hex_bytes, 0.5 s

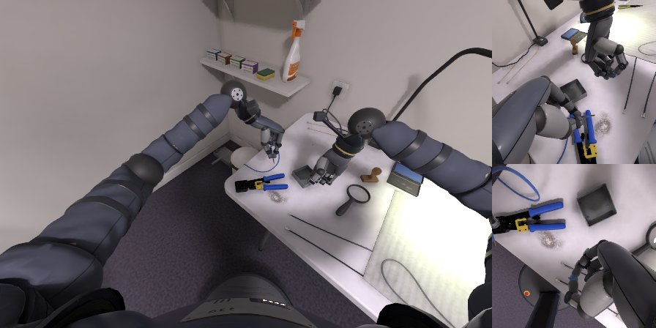R 193 431 279, -56 61 -56, 30 78 55, 0, tips 18 36 106, 19 56 108, 6 45 63, -10 43 56, -22 41 51. L 89 394 378, 10 92 -39, -95 -3 -30, 0, tips 14 -40 124, 17 -52 126, 6 -45 62, -10 -43 56, -22 -42 51. Base. Head 2 50. Camera 1323, 0 76 65, 100 0 0

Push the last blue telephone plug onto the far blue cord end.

98564B88FB549D8A79FFF80080080080080080080080080080080080080080080080D7F48378BAB1777FFE6800800800800800800800800800800800800800800800800800800800800
